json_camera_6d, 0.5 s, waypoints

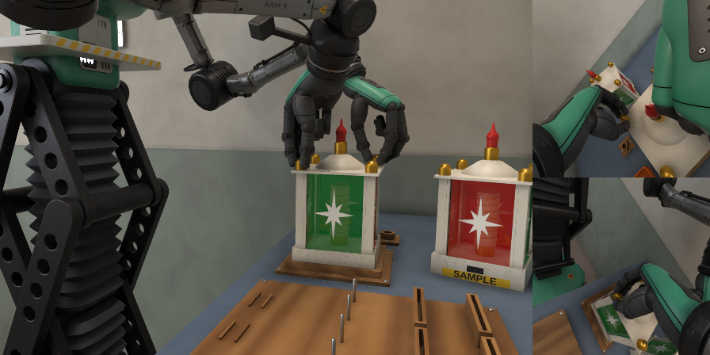R 53 -29 647, -1 99 13, -27 -12 96, 12, tips 15 33 124, 24 59 125, 6 60 125, -10 40 66, -22 39 59. L 182 -37 713, 0 99 13, -81 -7 59, 11, tips 15 -34 124, 24 -60 125, 6 -60 125, -10 -40 64, -21 -39 58. Base. Camera 1028, 0 -99 -13
{"right": {"position": [0.053, -0.029, 0.647], "rotation": [-0.964, 0.027, -0.265, -0.266, -0.123, 0.956], "gripper": 0.012, "thumb": [0.015, 0.033, 0.124], "index": [0.024, 0.059, 0.125], "middle": [0.006, 0.060, 0.125], "ring": [-0.010, 0.040, 0.066], "little": [-0.022, 0.039, 0.059]}, "left": {"position": [0.182, -0.037, 0.713], "rotation": [-0.593, 0.108, -0.798, -0.806, -0.075, 0.588], "gripper": 0.011, "thumb": [0.015, -0.034, 0.124], "index": [0.024, -0.060, 0.125], "middle": [0.006, -0.060, 0.125], "ring": [-0.010, -0.040, 0.064], "little": [-0.021, -0.039, 0.058]}, "base": [0.000, 0.000, 0.000]}

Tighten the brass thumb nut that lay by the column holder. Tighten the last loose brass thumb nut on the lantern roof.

{"right": {"position": [0.052, -0.029, 0.648], "rotation": [-0.599, -0.110, 0.793, 0.801, -0.076, 0.594], "gripper": 0.000, "thumb": [0.016, 0.045, 0.120], "index": [0.023, 0.054, 0.123], "middle": [0.006, 0.055, 0.123], "ring": [-0.010, 0.040, 0.060], "little": [-0.020, 0.040, 0.055]}, "left": {"position": [0.184, -0.037, 0.714], "rotation": [-0.967, -0.029, 0.254, 0.255, -0.129, 0.958], "gripper": 0.000, "thumb": [0.016, -0.047, 0.120], "index": [0.023, -0.053, 0.123], "middle": [0.006, -0.053, 0.123], "ring": [-0.010, -0.040, 0.059], "little": [-0.021, -0.039, 0.053]}, "base": [0.000, 0.000, 0.000]}
